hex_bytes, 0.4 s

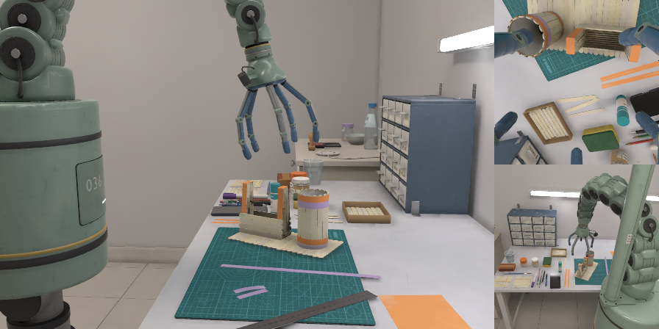R 73 146 1075, 23 97 -2, -11 4 99, 148, tips 0 -81 192, 76 -25 192, 47 65 192, -47 65 192, -76 -25 192. Camera 356, 0 17 98, 100 1 0

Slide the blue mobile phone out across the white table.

A6FC3184882F6CB6EF2E7800800800800800800800800800800800800800800800
